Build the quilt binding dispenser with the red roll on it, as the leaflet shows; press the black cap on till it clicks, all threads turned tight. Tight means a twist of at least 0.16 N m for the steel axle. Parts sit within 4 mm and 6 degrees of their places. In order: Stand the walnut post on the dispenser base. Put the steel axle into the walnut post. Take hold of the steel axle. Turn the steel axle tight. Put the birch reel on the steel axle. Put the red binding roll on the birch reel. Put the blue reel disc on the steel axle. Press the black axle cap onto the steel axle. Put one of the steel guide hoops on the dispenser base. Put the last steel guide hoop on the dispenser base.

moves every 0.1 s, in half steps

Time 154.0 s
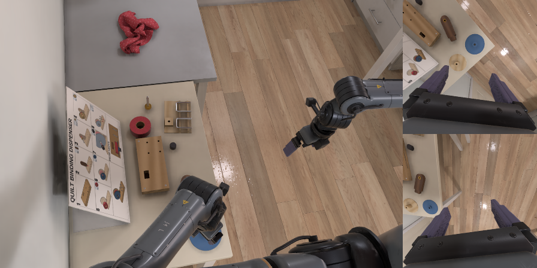C560 R603757388487599505590510542094e683668383 L523755322500599513572509431094e482649263

hold
B501499501
B503497505
B506494509
B510490514
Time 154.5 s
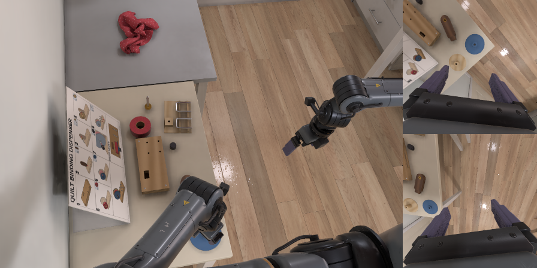C560 R603757389487599505589510544094e682668385 L523755322500599513573509432094e483649262

B514487519
B517485524
B519482528
B522479532
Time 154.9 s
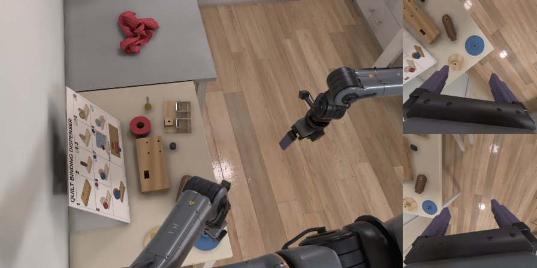C560 R600757395486599504586510550094e679668397 L525755323499599513577509437094e490649260

B526476536
B529473541
B532471545
B534469548
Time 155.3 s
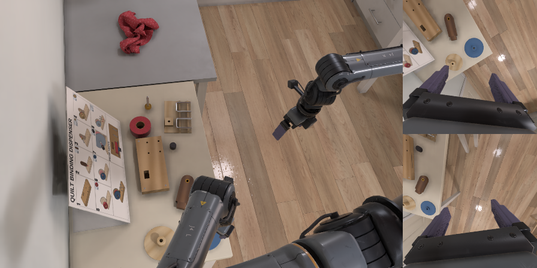C560 R594757406486599502579510560094e673668417 L529755324497599513584509447094e501649258

B537467552
B540465556
B542463559
B544461561
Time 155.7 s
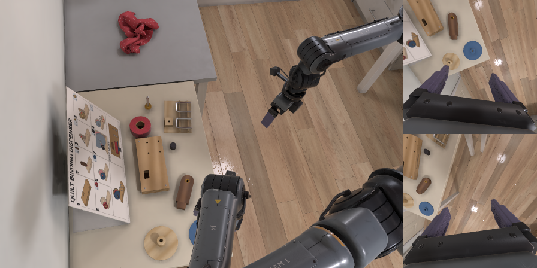C560 R584757418486599500568510573094e659668443 L534755327495599512592509462094e517649257

B546459564
B549458567
B551456569
B552455571
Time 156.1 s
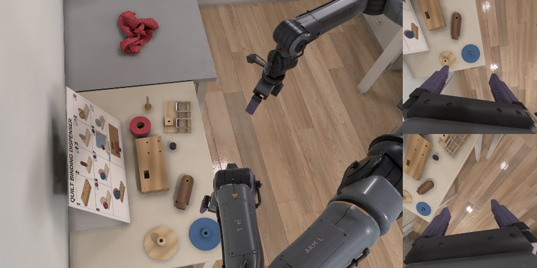C560 R569757432486599497552510585094e638668471 L538755332493599511598509482094e537649260

B553454573
B554454575
B555453576
B555453576
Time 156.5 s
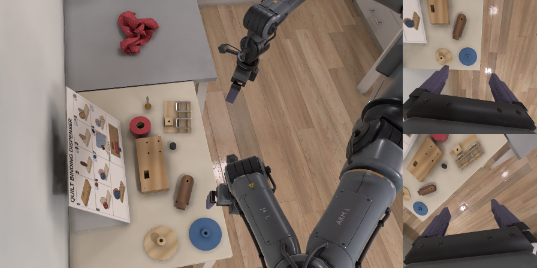C560 R550757442487599494531510594094e608668496 L543755338491599509600509504094e557649268

B556452577
B556452578
B557452578
B556452577
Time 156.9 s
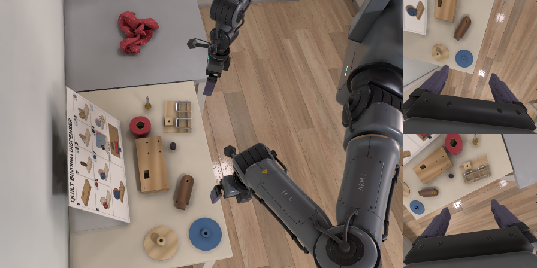C560 R528757448489599491508510599094e571668514 L545755346489599506596509528094e576649281

B556452576
B555452576
B554453575
B553454574
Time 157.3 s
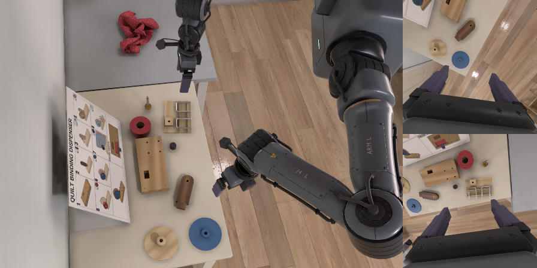C560 R505757449492599489485510598094e532668524 L546755353488599504587509549094e591649297

B552455572
B551456570
B550457567
B547459565
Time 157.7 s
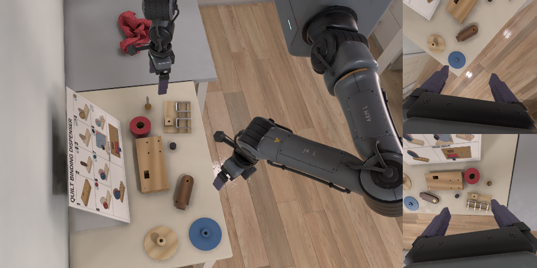C560 R485757445494599487464510593094e495668524 L545755360487599501574509567094e601649315

B545461563
B543462560
B540464556
B538466553
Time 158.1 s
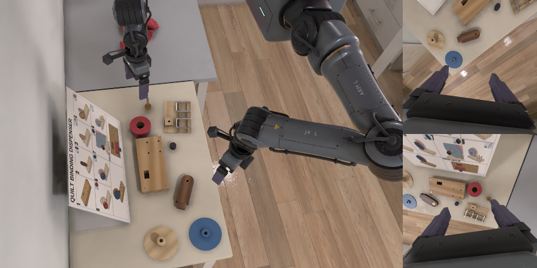C560 R468757438497599486447510584094e464668517 L543755366487599499560509579094e607649332

B535468550
B533470546
B530473542
B527476538
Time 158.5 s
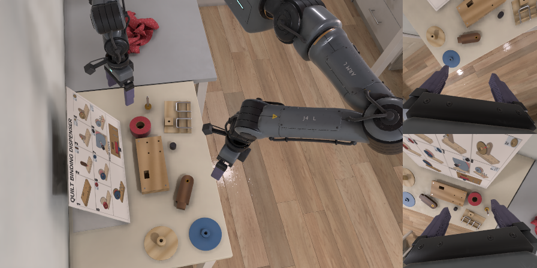C560 R456757431499599486436510576094e441668508 L541755370487599497548509587094e609649346

B524478534
B520480529
B517483525
B514487521
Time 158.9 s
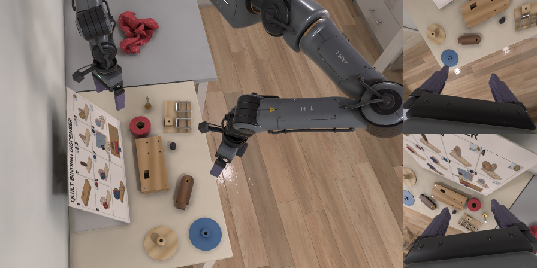C560 R449757425500599486429510570094e426668501 L539755373488599496540509591094e609649355

B511490516
B508493511
B505495507
hold
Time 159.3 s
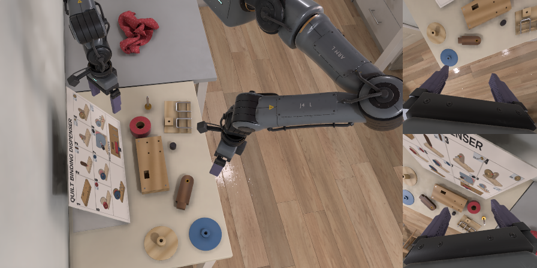C560 R447757422501599486426510567094e421668497 L538755373488599495536509593094e609649358

hold
hold
hold
R492496515499500501500 L493510505500492500500
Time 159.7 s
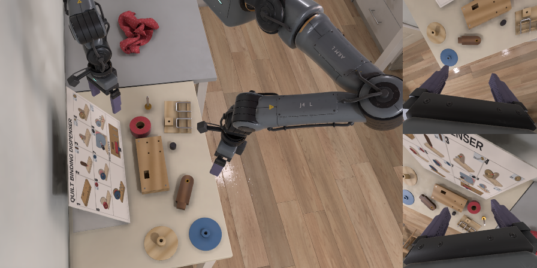C560 R447757422501599486426510567094e421668497 L539755373488599495536509593094e609649358

R483492531499500504500 L486522509499484501500
R473496548499502507500 L481532512499476501500
R468506560499502510500 L485536508496470502500
R459514573496502513500 L486540509496466502500
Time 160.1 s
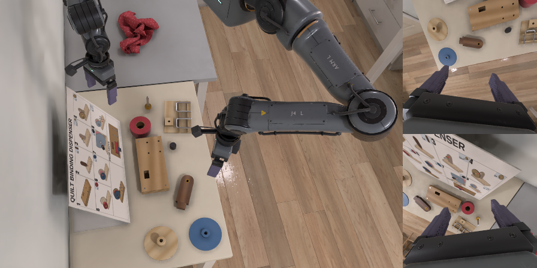C560 R441757432495599485426507567094e417667507 L535761375488599491520511597094e607662357

R453518582497502516500 L486542509496464502472
R454522585497502516500 L484542509496464504500
R454524585497502516500 L483540507496466504500
R455524586497502516500 L486540506496466504500
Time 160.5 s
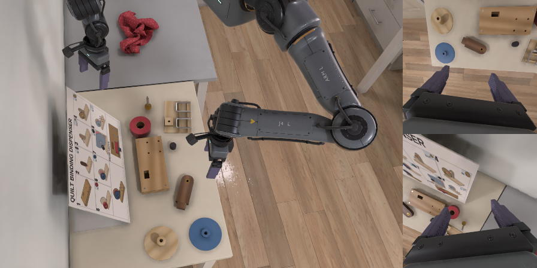C560 R431761450483597482427500568094e413668525 L532770377489598486493513599084e603677358

R452524586497502516500e498500589 L485542508496464504500
R454524585495502514500 L486542509495464506500
R455524583497502516500 L485540508495464506500
R458524580498502514500 L486540506496464507500
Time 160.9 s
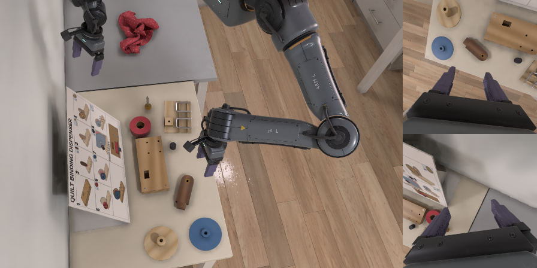C560 R421766469472594480428494570094e414669546 L529779379490597480465516592066e600689360

R460520572496502513500 L485540505496466507500
R469516555496502510500 L486542506496466507500
R481512536499502507500 L488542508495466509500
R491506516 L488540505495466509500
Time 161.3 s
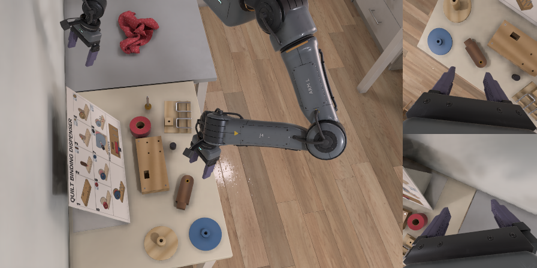C560 R414770481464591479430489571094e417670561 L525789380490596474441515579066e598699364

L485540505496466510500
R499500501 L483540507496466510500
L486540506495466512500
R500500500 L486540506495466512500
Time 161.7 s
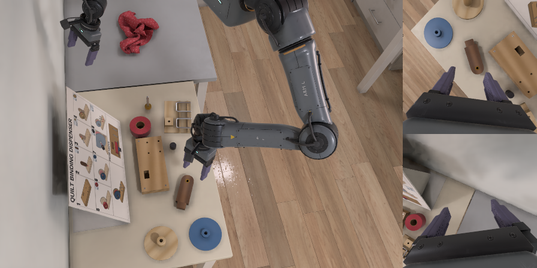C560 R413770482464591479430489571094e418670561 L522798381490594468421512560066e597706369

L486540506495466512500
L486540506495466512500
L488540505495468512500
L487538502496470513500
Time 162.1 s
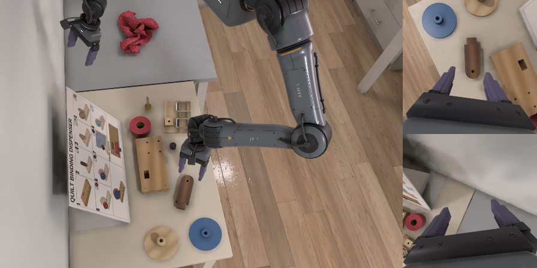C560 R413770482464591479430489571094e418670561 L519807383492592463408507538066e594711372

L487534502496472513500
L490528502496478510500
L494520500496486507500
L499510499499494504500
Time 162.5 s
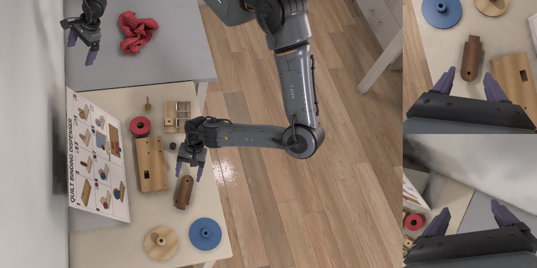C560 R413770482464591479430489571094e418670561 L517813383492591459402501521066e590714373

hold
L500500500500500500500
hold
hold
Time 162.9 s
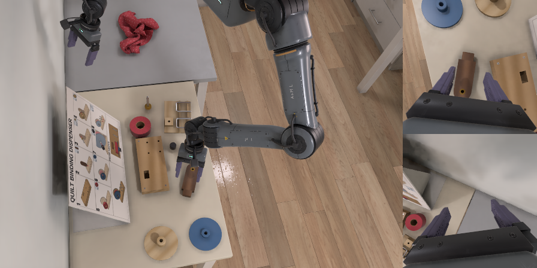C560 R413770482464591479430489571094e418670561 L517814383491591458402500520066e590714373

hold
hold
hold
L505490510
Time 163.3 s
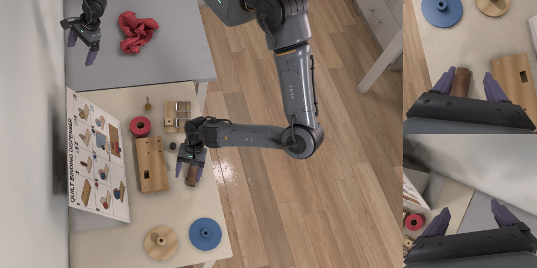C560 R413770482464591479430489571094e418670561 L517814383491591458402500520066e590714373

L510480525
L518482549
L526490569
L530500578
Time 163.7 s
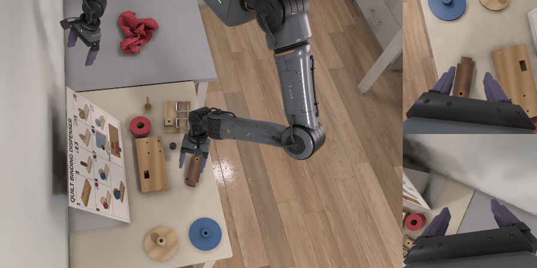C560 R413770482464591479430489571094e418670561 L521810393491591459402500521066e589713371

L530508575
L523514553
L514516529
L508512512
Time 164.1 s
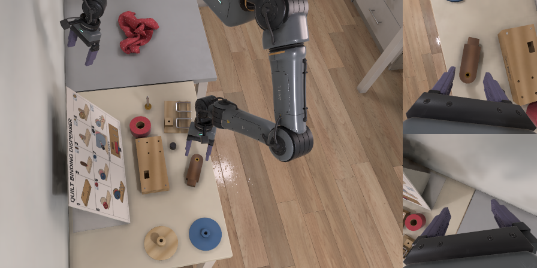C560 R413770482464591479430489571094e418670561 L526813405491590458402500520066e581714370

L503504505
hold
hold
L500516494501498499500
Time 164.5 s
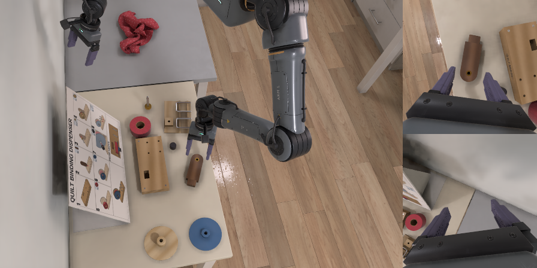C560 R413770482464591479430489571094e418670561 L526814405491591459402500520066e580715370

L498532487
L499536486
L495534485
L496528486
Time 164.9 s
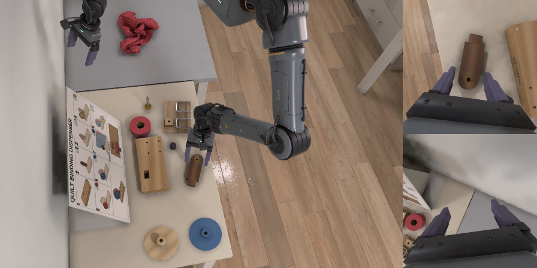C560 R413770482464591479430489571094e418670561 L525822402492591459402500519066e581717373

L500522492
L501512496
hold
hold
L499500499500500500460
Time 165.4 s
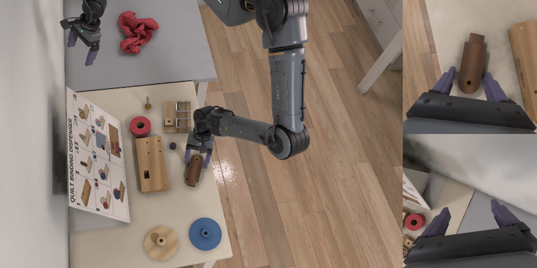C560 R413770482464591479430489571094e418670561 L525824401492591459402500520066e580718373

L499500499500500500460
L500500500500500500460
hold
L500500500500500500460
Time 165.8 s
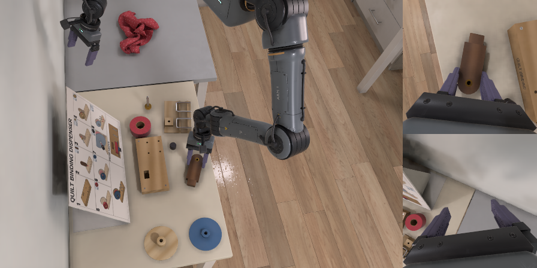C560 R413770482464591479430489571094e418670561 L525824401492591459402500520048e580718373

L500500500500500500490
L500500500500500500490
L500500500500500500490
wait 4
L497486500502494507500
L496474499503488511500
L493470496504484517500
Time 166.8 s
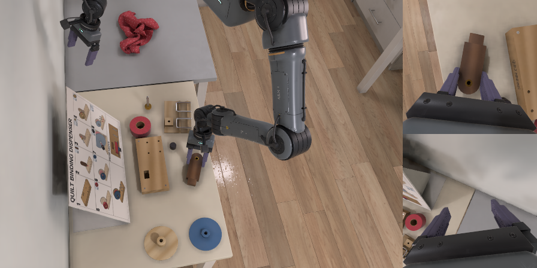C560 R413770482464591479430489571094e418670561 L525821401490591460401496515047e581716372

L489472498503480524500
L484472497504476528500
L484474494507476528500
L483474492507476528500
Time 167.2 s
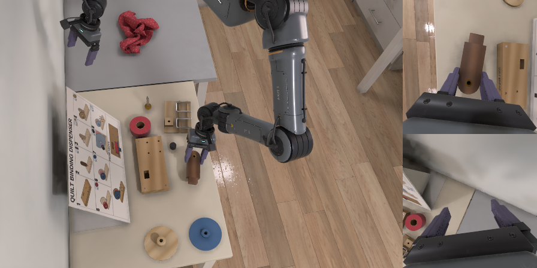C560 R413770482464591479430489571094e418670561 L522815400479590461403477498047e580712368

L481474494507476528500
L478476494510476528500
L477478493510476528500
L477478493510478528500
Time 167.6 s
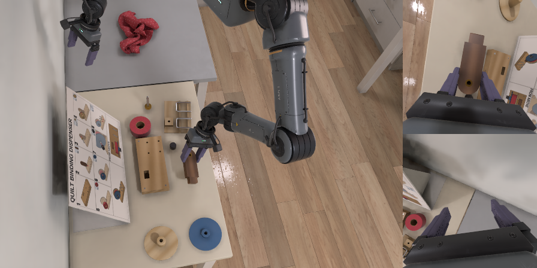C560 R413770482464591479430489571094e418670561 L517809398468587462412458478047e581710366

L476478494511478529500
L475478491513478528500
L475478491514478526500
L475480491516478527500
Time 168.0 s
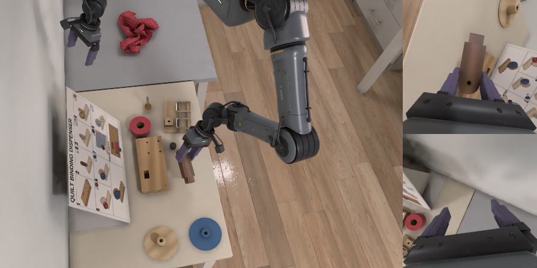C560 R413770482464591479430489571094e418670561 L512804397456582464428444459047e583709366

L474482493516478527500
L473482492517480526500
L473484492520480526500
L472484489520480526500
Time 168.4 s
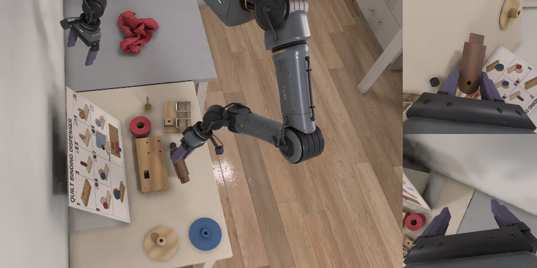C560 R413770482464591479430489571094e418670561 L506801395446577466449438441047e586708366

L473484492520482526500
L473484492520482526500e501494496
L473486492521482524500
L471486490523482526500
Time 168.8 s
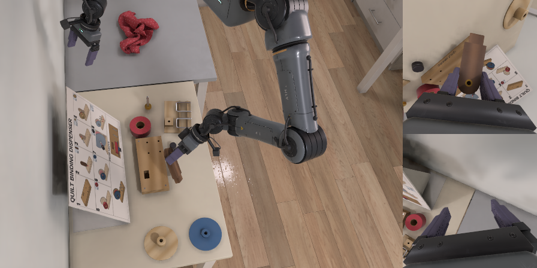C560 R413770482464591479430489571094e418670561 L500797393436570470470441425047e587707365

L471486490523484526500
L471486490524484524500
L471488490524484524500
L471490490525486523500
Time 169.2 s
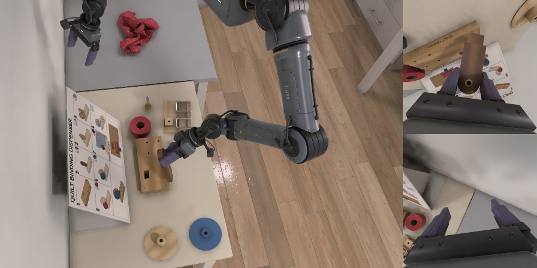C560 R413770482464591479430489571094e418670561 L493794391427562473491452413047e587707365

L470492492525488523500
L470492489527486524500
L471492490528488523500
L471494490528488523500e490504499
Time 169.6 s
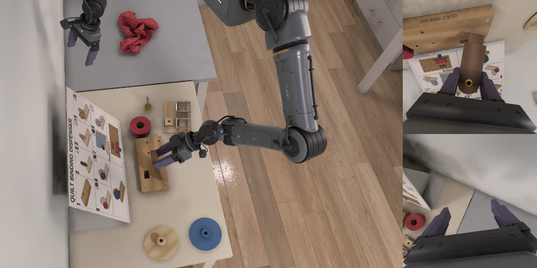C560 R413770482464591479430489571094e418670561 L487793389419554477507471405047e587708366

L471496490528488523500
L471498493528490520500
L477502493525492517500
L483506492519494515500
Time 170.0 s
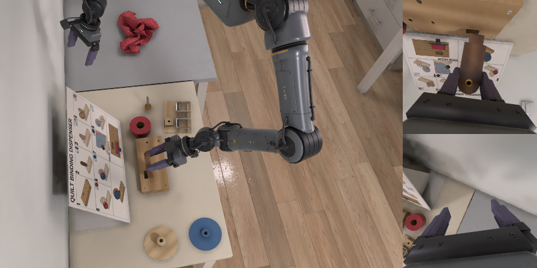C560 R413770482464591479430489571094e418670561 L481793387413545481518493402047e585710367

L487508496515496511500
hold
hold
L501500501500500500500
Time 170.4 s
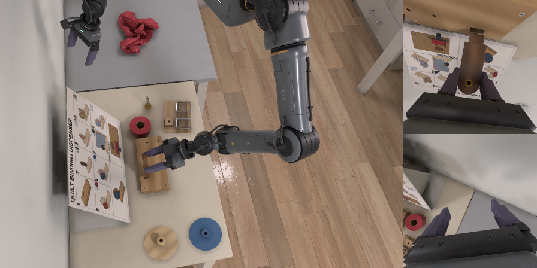C560 R413770482464591479430489571094e418670561 L479794386411542482520500402047e584711368

L500500500
L500502500
L500508500
L500516503499502501500
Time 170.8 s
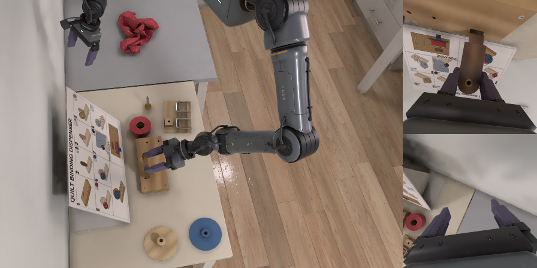C560 R413770482464591479430489571094e418670561 L479795386411542482520500402047e584712368

L499518501
L499518501500500500500
L499518499
L500520500
